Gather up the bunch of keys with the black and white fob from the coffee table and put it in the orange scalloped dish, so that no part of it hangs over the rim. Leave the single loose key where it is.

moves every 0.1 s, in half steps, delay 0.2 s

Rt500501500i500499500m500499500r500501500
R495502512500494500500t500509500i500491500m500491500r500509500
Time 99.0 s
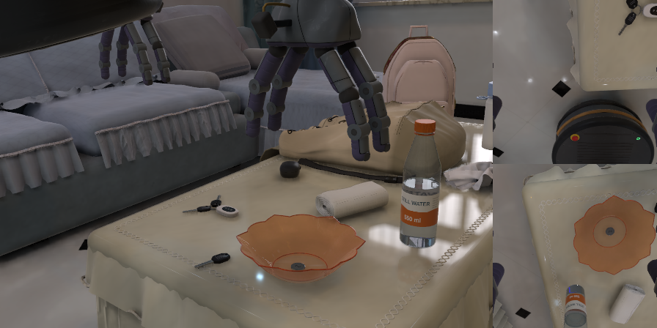C518 R519539403500600500431500572151t522413676i522587676m478587676r478413676e475489308 L437532521500600500569500428151t522588676i522412676m478412676r478588676e332481502

R490508528500484500500t500512500i500488500m500488500r500512500
R482516550500476500500t500511500i500489500m500489500r500511500
R475522568500468500500t500507499i500490499m500490499r500510499
R470526579500464500500t500505500i500489500m500489500r500511500
R469528586500462500500t500505500i500489500m500489500r500511500
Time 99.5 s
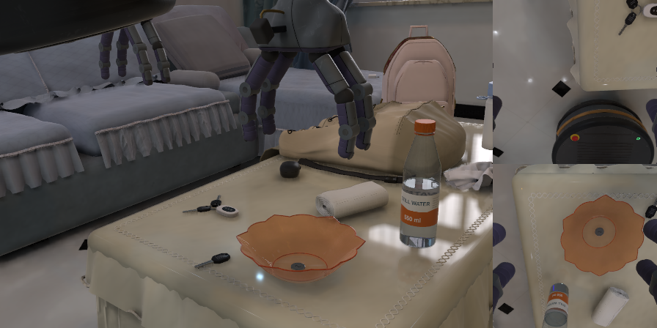C518 R516542413500600500420500559126t522427676i522572676m478572676r478428676e477488315 L437532521500600500569500428151t522588676i522412676m478412676r478588676e332481502

R467532589501462498500t500507500i500488500m500488500r500512500
R467534589501464498500t500508500i500489500m500489500r500511500
R467536589501464498500t500508500i500489500m500489500r500511500e504502574
R467536589502464501500t500508500i500490500m500490500r500510500e499502575
R468538588503462500500t500509500i500495500m500495500r500505500
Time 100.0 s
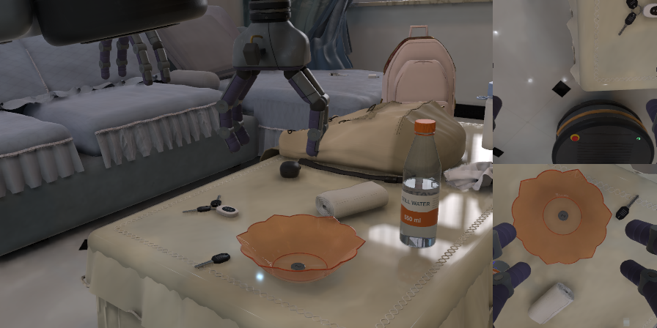C518 R507551437500600499404500528098t522438676i522555676m478555676r478445676e479489335 L437532521500600500569500428151t522588676i522412676m478412676r478588676e332481502

R468540588501462498500t500509500i500496500m500496500r500504500
R468542588501464498500t500509500
R469542586501464498500i500486499m500486499r500514499
R469546584503464500500i500499500m500499500r500501500
R470548582503464500500
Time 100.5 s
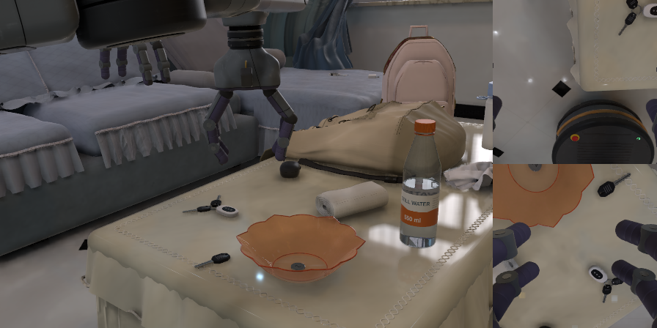C518 R498562461500600499400500492075t522451676i522545676m478545676r478455676e476493358 L437532521500600500569500428151t522588676i522412676m478412676r478588676e332481502

R472552581501462498500
R472556581501462498500
R473562576501464498500
R474566572501464498500
R478566563503464497500
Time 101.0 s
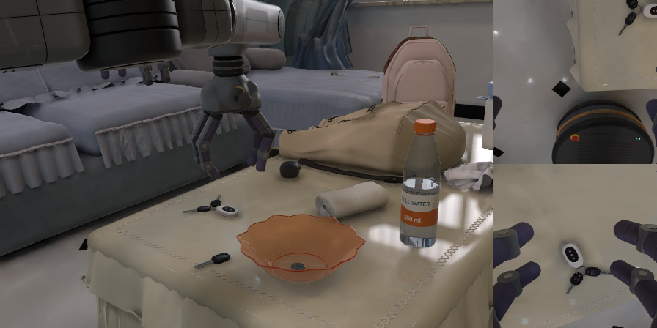C518 R489577483499600499409499458076t522452676i522547676m478547676r478453676e466501381 L437532521500600500569500428151t522588676i522412676m478412676r478588676e332481502

R483562551503464497500
R489552538503468500500
R492540525503472500500
R497524513501482498500
hold
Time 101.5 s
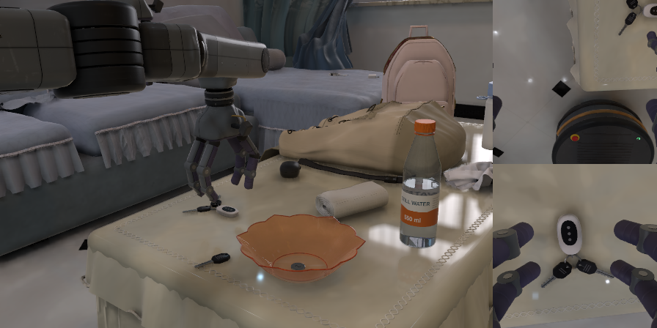C518 R484593496499600500427499432076t522452676i522547676m478547676r478453676e454510396 L437532521500600500569500428151t522588676i522412676m478412676r478588676e332481502

R502502501
hold
Rt500501500i500499500m500499500r500501500
R501510498t500509500i500491500m500491500r500509500
R504528498501502498500t500512500i500489500m500489500r500511500
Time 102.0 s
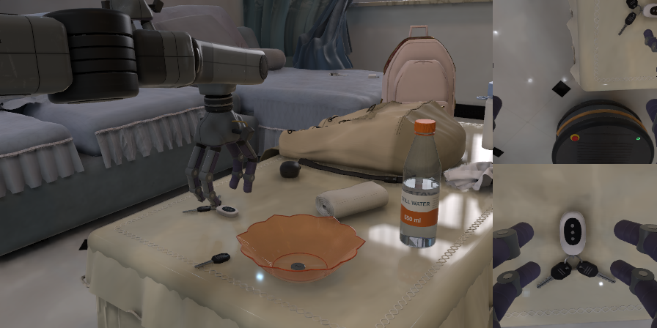C518 R484594496500600500429500430075t522452676i522547676m478547676r478453676e453511397 L437532521500600500569500428151t522588676i522412676m478412676r478588676e332481502

R504540501t500504499i500494499m500494499r500506499
R503540503500502500500t500514497i500479495m500479495r500521495
R502532501t500505499i500494499m500494499r500506499
R501524498t500514497i500482496m500482496r500518496
R501512498t500496502i500508503m500508503r500492503
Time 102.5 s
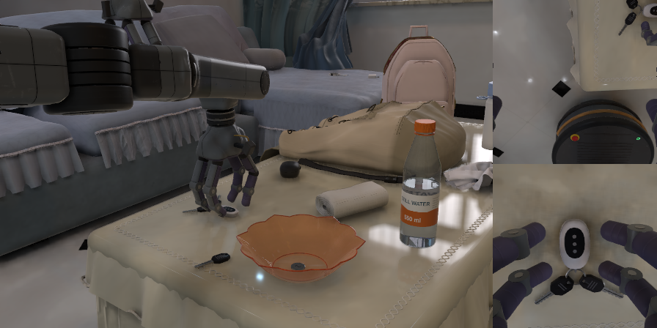C518 R485603497500600500428500431040t522469674i522528673m478528673r478472673e450516399 L437532521500600500569500428151t522588676i522412676m478412676r478588676e332481502

Rt500494502i500509502m500509502
R500504500t500491503i500512503m500512503
Rt500496501i500508501m500508501r500492501
Rt500501500i500503501m500504501r500497501
R498506499t500503499i500497500m500497500r500503500
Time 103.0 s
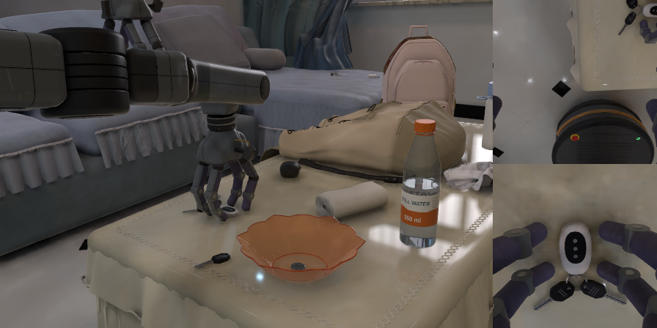C518 R485604497500600500428500431049t522465676i522533675m478533675r478467676e449516399 L437531521500600500569500428151t522588676i522412676m478412676r478588676e332481502

R500502497t500509498i500488498m500488498r500513498
Rt500514496i500480495m500480495r500521494
Rt500514496i500480494m500479494r500521493
Rt500512497i500484495m500484495r500516495
Rt500508499i500490498m500489498r500511498
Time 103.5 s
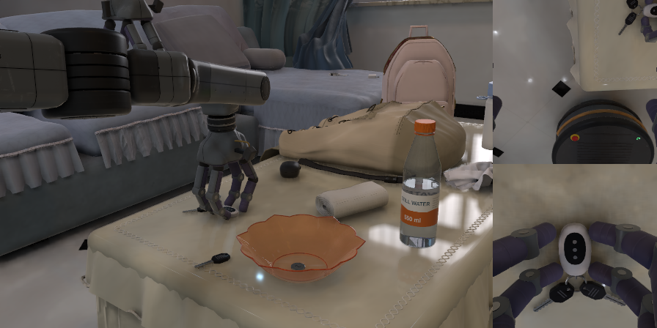C518 R485604496500600500428500431024t522476673i522519672m478520673r478480672e450517399 L437532521500600500569500428151t522588676i522412676m478412676r478588676e332481502

R500490500i500491498
R500476500i500490497m500489497r500512497
R501456498i500489496m500488495
R501438498t500508497m500487495r500512495
R505420491
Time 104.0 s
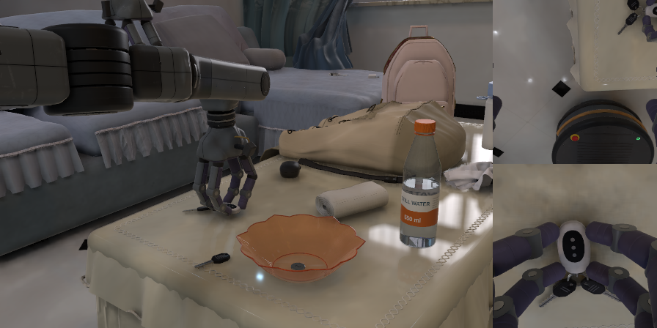C518 R485599496500600500428500431023t522477674i522520673m478520674r478481674e452514397 L437532521500600500569500428151t522588676i522412676m478412676r478588676e332481502

R507404485i500488496r500513495
R512398476t500509497i500487496m500486495r500514495
R514398470
R520408457i500487495
R529420441
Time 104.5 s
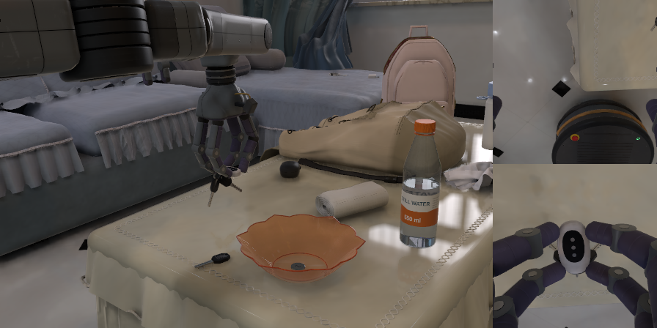C518 R488574492501600500428501431023t522477674i522519674m478520674r478481674e461501389 L437532521500600500569500428151t522588676i522412676m478412676r478588676e332481502

R539440426
R544460417e541474417
R547480409e538480414
R549494405
R549504405
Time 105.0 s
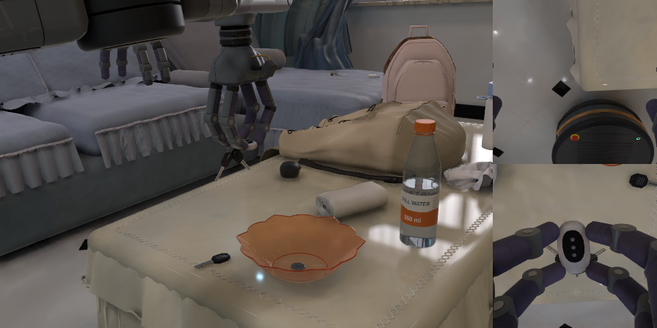C518 R498559471501600501428501431023t522477674i522519674m478520674r478481674e472493368 L437532521500600500569500428151t522588676i522412676m478412676r478588676e332481502

R547512406
R545516412
R541520420
R534524432
R528524445
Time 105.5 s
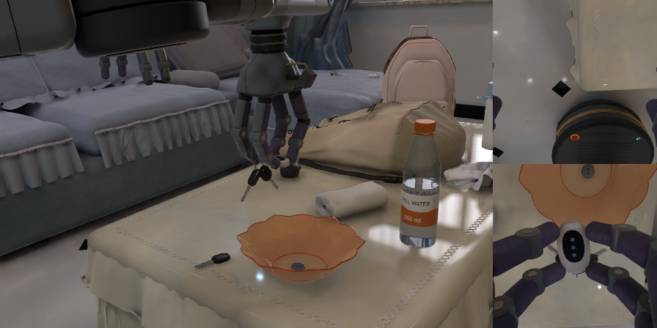C518 R511562447501600501428501431023t522477674i522519674m478520674r478481674e478494346 L437532521500600500569500428151t522588676i522412676m478412676r478588676e332481502

R521520460
R514514470
R509508484
hold
R500500500
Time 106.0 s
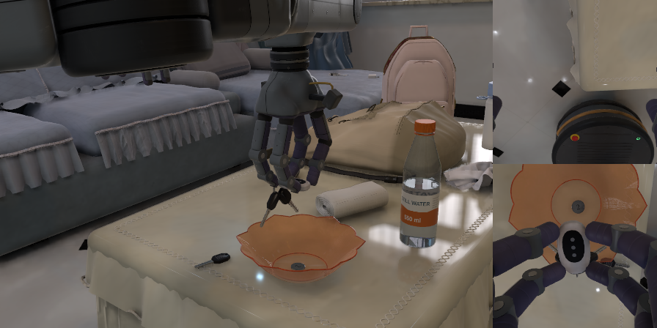C518 R516567437500600500428500431023t522477674i522519674m478520674r478481674e479496337 L437532521500600500569500428151t522588676i522412676m478412676r478588676e332481502

hold
hold
hold
hold
hold
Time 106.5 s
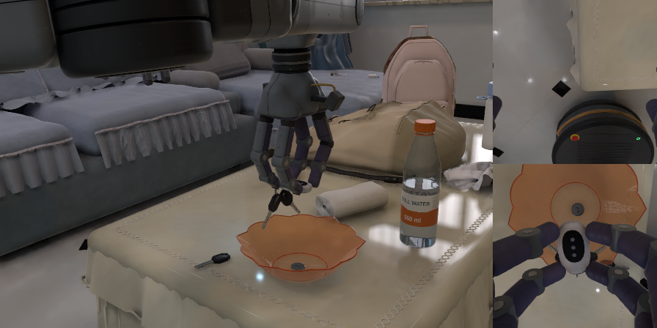C518 R516568437500600500428500431023t522477674i522519674m478520674r478481674e479496338 L437532521500600500569500428151t522588676i522412676m478412676r478588676e332481502

hold
hold
R495520503
R489542507
R489562507
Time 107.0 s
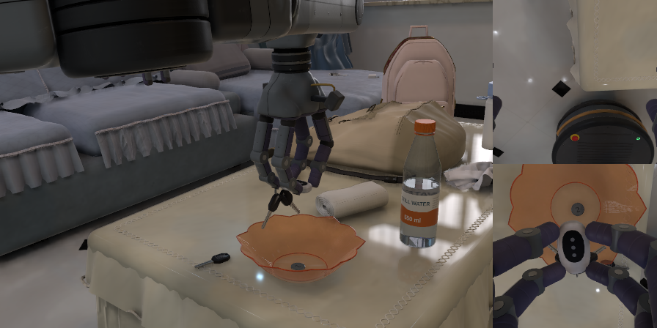C518 R516569437500600500428500431023t522477674i522519674m478520674r478481674e479497338 L437532521500600500569500428151t522588676i522412676m478412676r478588676e332481502

R493572505
R497576500
R500574500
R500566500e499518507
R500554500
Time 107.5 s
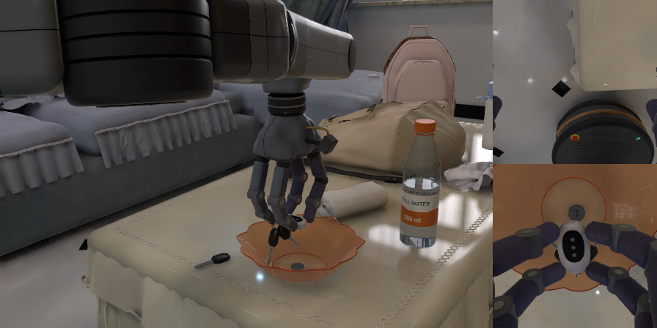C518 R515588438500600500428500431023t522477674i522519674m478520674r478481674e479504340 L437532521500600500569500428151t522588676i522412676m478412676r478588676e332481502

R500536500
R500526497
R501514498
hold
hold
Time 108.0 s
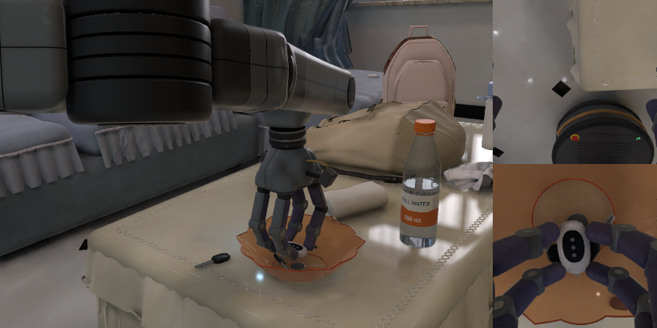C518 R514598438500600500428500431023t522477674i522519674m478520674r478481674e479507341 L437532521500600500569500428151t522588676i522412676m478412676r478588676e332481502

hold
hold
hold
Rt500505499i500493498m500493498r500507498
Rt500501500i500499500m500499500r500501500
Rt500499500i500501500m500501500r500499500
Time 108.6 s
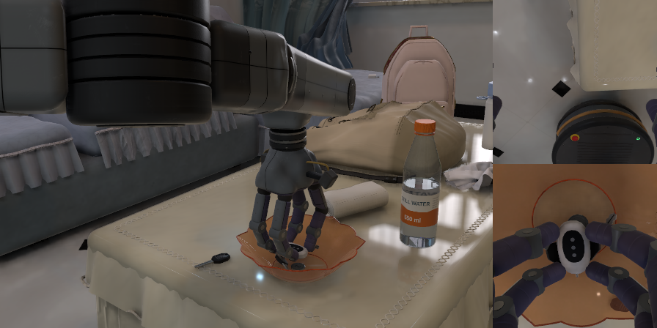C518 R515598438500600500428500431023t522477674i522519674m478520674r478481674e479507341 L437532521500600500569500428151t522588676i522412676m478412676r478588676e332481502

Rt500497500i500503500m500503500r500497500
Rt500496500i500503500m500503500r500496500
Ri500503500m500503500
Rt500500499
hold
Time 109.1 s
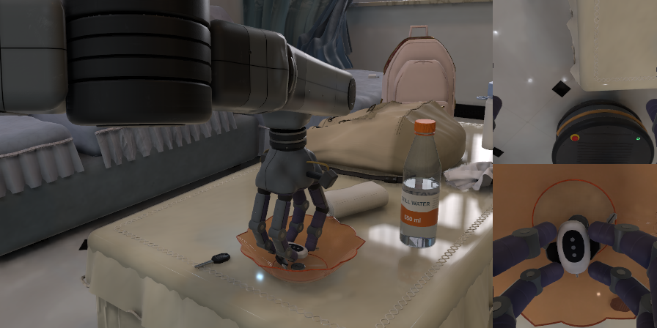C518 R515598438500600500428500431031t522473675i522523674m478524674r478477674e479507341 L437532521500600500569500428151t522588676i522412676m478412676r478588676e332481502

R500490500t500501500
R500474500
R500450500t500498501i500503501m500503501r500496501
R499430502t500497501i500505501m500504501r500495501
R499416502i500505501m500504501r500495501
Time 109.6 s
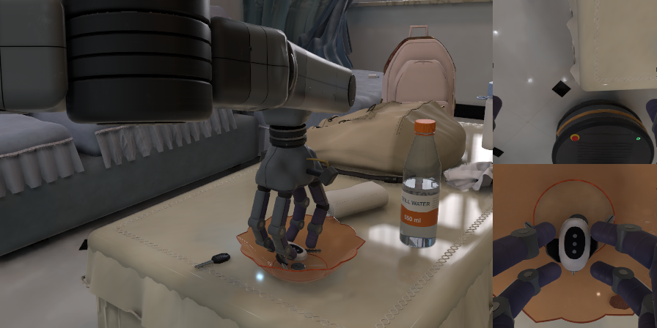C518 R515594438500600500428500431032t522474674i522524674m478525674r478476674e479505340 L437532521500600500569500428151t522588676i522412676m478412676r478588676e332481502

R500412500t500498501m500503501r500497501
R498420499i500502501r500498501
R498438499
R500460500m500501500
hold
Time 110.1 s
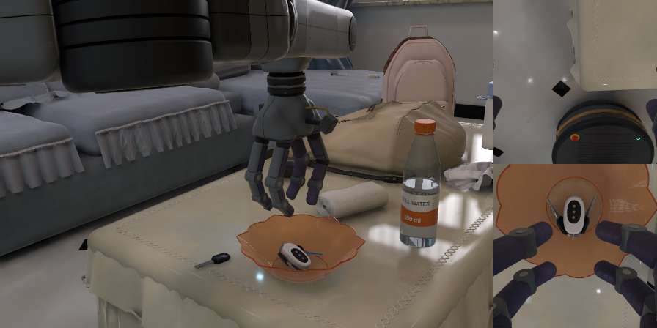C518 R514573438501600500428501431041t523470676i522530676m478530676r478470676e479497338 L437532521500600500569500428151t522588676i522412676m478412676r478588676e332481502

R500498500
hold
hold
hold
hold
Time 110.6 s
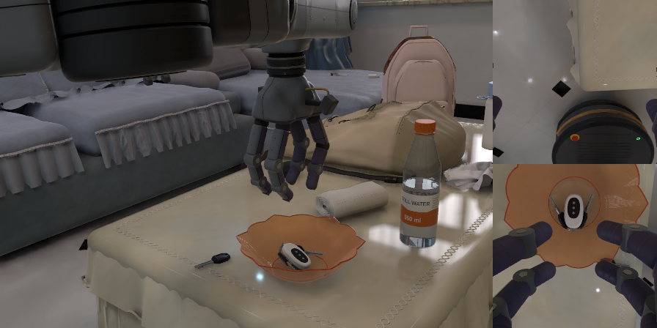C518 R515569438500600500428500431041t523470676i522530676m478530676r478470676e479497338 L437532521500600500569500428151t522588676i522412676m478412676r478588676e332481502

hold
hold
hold
hold
hold
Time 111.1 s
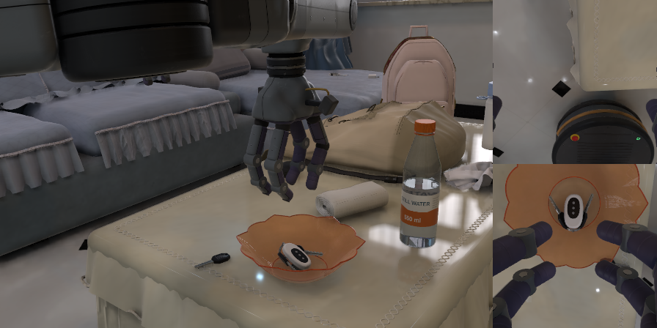C518 R515569438500600500428500431041t523470676i522530676m478530676r478470676e479497338 L437532521500600500569500428151t522588676i522412676m478412676r478588676e332481502

hold
hold
hold
R500498500
done
